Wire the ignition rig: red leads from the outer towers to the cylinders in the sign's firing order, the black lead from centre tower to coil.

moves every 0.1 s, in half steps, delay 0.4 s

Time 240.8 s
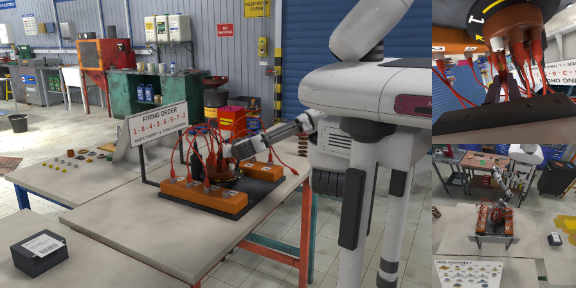C518 R512621597483534592402500482016e607569546

R500520500e495508504
R500514500e494502502
R500512500
R500512500
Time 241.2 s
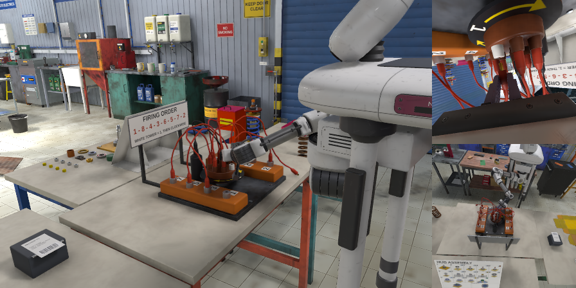C518 R511626597483534593402502482016e605573548

hold
hold
hold
R500510500
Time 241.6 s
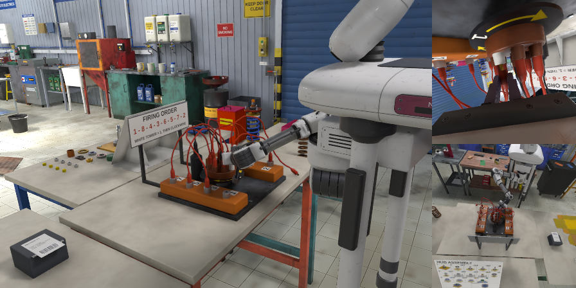C518 R511629597483534593402502481016e604574548

R500518500
R500522500497500499500
R501522502493500498500
R501518502496500500500
R500516500500500500500
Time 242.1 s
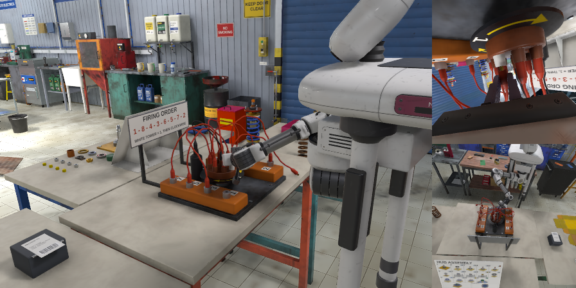C518 R511630597483534593402501482016e604575549

hold
hold
hold
R500508500
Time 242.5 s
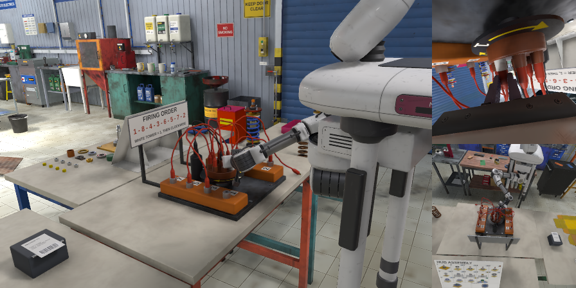C518 R511631597483533593402501481016e604577549

R500500500e501488497
R500498500e501486497
hold
hold
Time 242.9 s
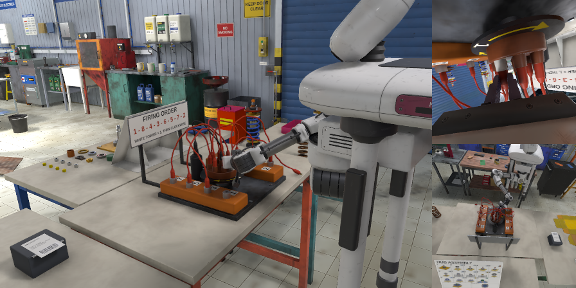C518 R511631597483533593402501482016e604577549

R500500500
R500502500502500499512
hold
R500502500500500500500
hold
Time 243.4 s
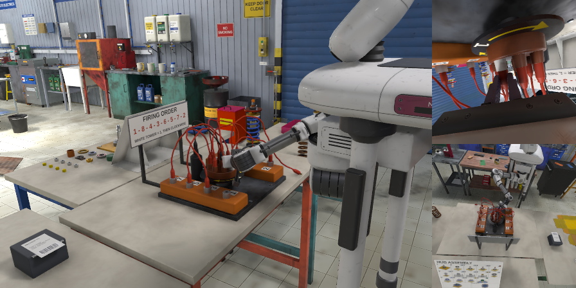C518 R511631597483534592402501481016e604575549

hold
hold
hold
hold
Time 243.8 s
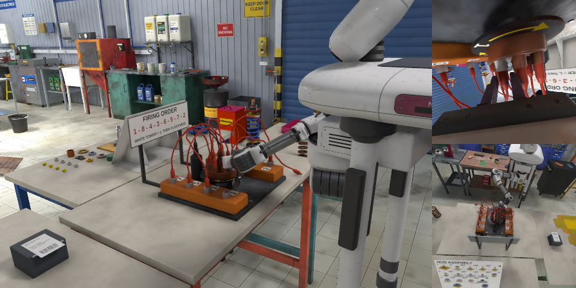C518 R511632597483534593402501482028e604575549

R504494477
R509488458499498498500
R518488452492494486500e511462485
R526490462488490475500e519448478
R535492480484486470500e547470471
R546498502482484470500e572500466
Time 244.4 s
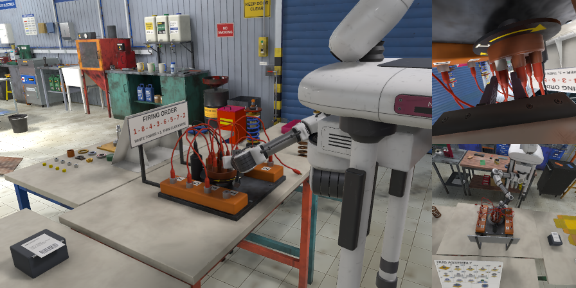C518 R512630592483534592402502481028e605575548

R552500518483480472500e580504456
R555500526483478472500e576496452
R556498530484476474500e570494449
R557498532484476474500e561496453
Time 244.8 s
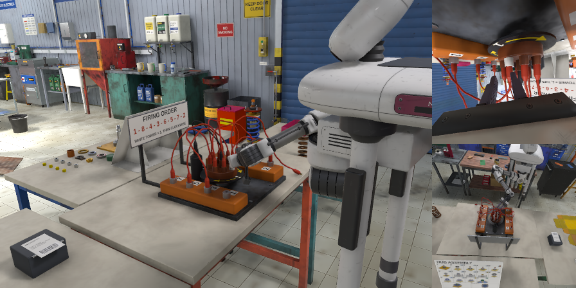C518 R518629587483545587405517472028e610568544

R558498529484476474500e549492455
R557496525484476474500e540492459
R556496523484476474500e532494466
R556496523484476474500e524498474
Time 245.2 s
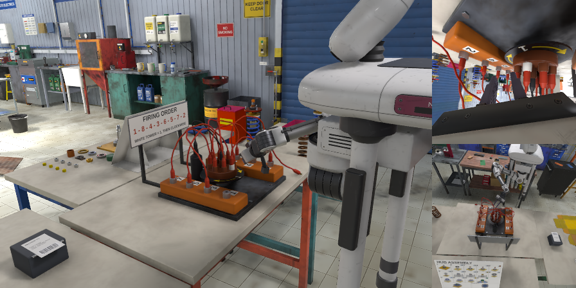C518 R531629594479561576418531452028e629568532

R554496524485476472500e519502482
R552498523485476472500e510496488
R550502524484476474500e506510498
R549504526484476474500e502516506
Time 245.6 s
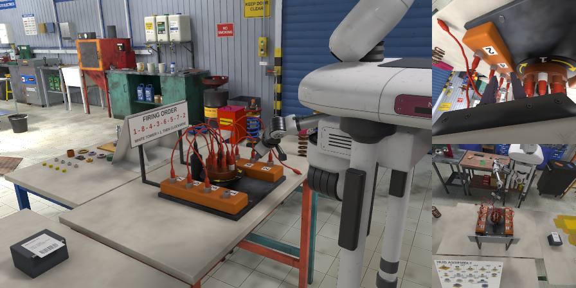C518 R543628599479574564434538435028e636566525

R548506531484476474500
R545508534484476474500
R543510535484476474500
R544510537484476474500
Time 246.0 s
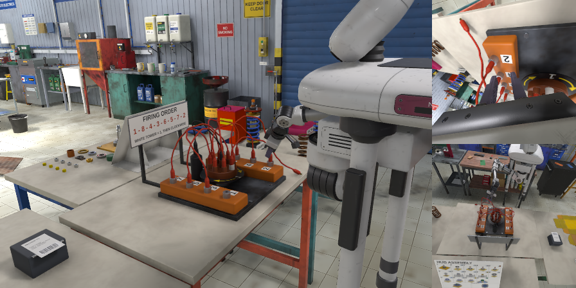C518 R554628604484584551455540420028e638568524

R544508537484476474500
R542510537484476474500e468496527
R545510538485476473500e464494529
R545506538485476473500
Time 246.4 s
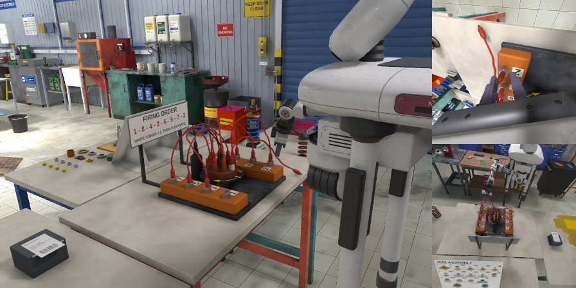C518 R564630612493592538477536409028e634568528

R544506537484476474500
R543512535484476474500
R542520531484476474500
R539528528482476477500
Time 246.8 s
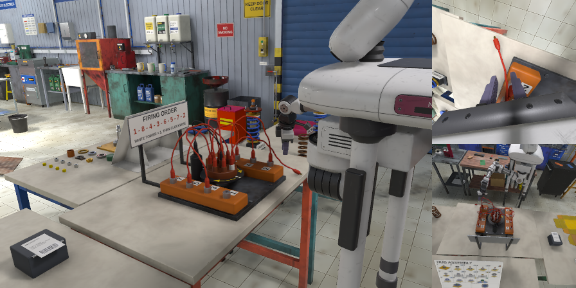C518 R573632620505596527500527404028e627568534

R529536521485478482500e467516526
R522540513486482486500
R514534508490486491500
R508528503492490495500
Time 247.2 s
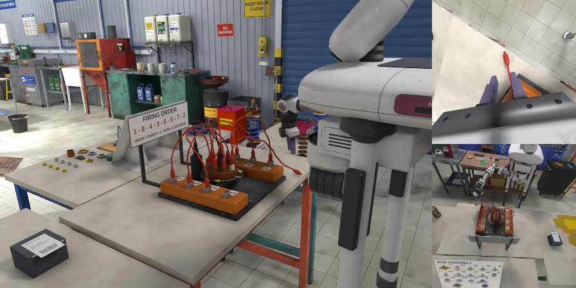C518 R582636626519597516521512403028e619571540

R503518503
R501508502497498499500
R500504500
hold
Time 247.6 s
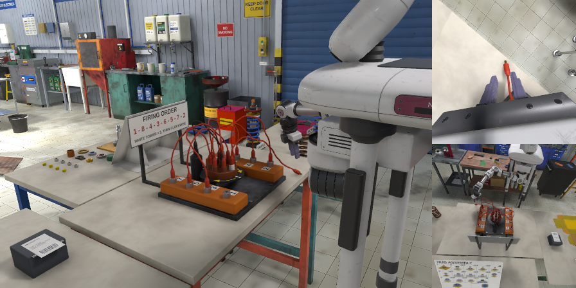C518 R586643628524597510532501405028e615575544

hold
hold
hold
R502512499501500497500
